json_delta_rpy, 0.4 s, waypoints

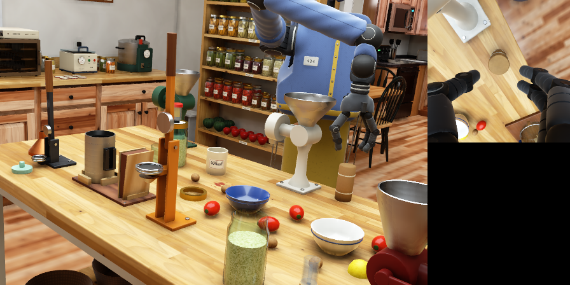R 772 161 196, 0 0 -100, -45 89 0, 70, tips 0 -46 176, 15 47 178, -15 47 178. Base. Camera 2452 122 591, -94 -24 -25, -27 96 8

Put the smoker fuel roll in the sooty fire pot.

{"arm": {"position": {"x": -4.6, "y": -0.1, "z": -33.5}, "rotation": {"roll": 0.1, "pitch": 0.1, "yaw": -3.0}, "grip": 0.51, "thumb": {"thumb_x": 0.0, "thumb_y": -3.8, "thumb_z": 0.3}, "index": {"index_x": 0.0, "index_y": 2.2, "index_z": 0.5}, "middle": {"middle_x": 0.0, "middle_y": 2.1, "middle_z": 0.5}}}
